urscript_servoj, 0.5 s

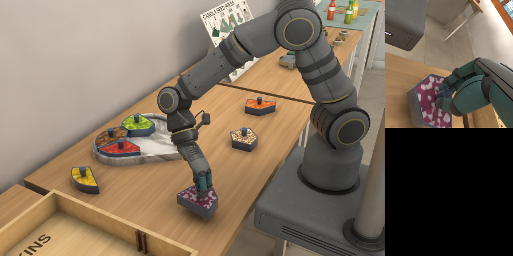R joints -42 22 -17 112 39 74 -142, 298 221 877, 0 0 -100, -84 55 0, 11, tips 13 28 104, 20 50 105, 5 52 105. Torso joints 501. Base. Camera -76 826 1467, 47 -72 -51, -85 -53 -2
servoj([-0.7409, 0.3854, -0.2968, 1.9548, 0.6804, 1.2829, -2.4748])
rq_move(221)
set_thumb([0.013, 0.028, 0.104])
set_index([0.020, 0.050, 0.105])
set_middle([0.005, 0.052, 0.105])
set_torso([0.501])
set_base([0.000, 0.000, 0.0000])

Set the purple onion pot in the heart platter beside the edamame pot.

servoj([-0.6743, 0.1451, -0.3880, 1.9834, 0.7163, 1.2879, -2.1130])
rq_move(255)
set_thumb([0.014, 0.037, 0.101])
set_index([0.019, 0.045, 0.103])
set_middle([0.005, 0.048, 0.103])
set_base([0.000, 0.000, -0.0001])
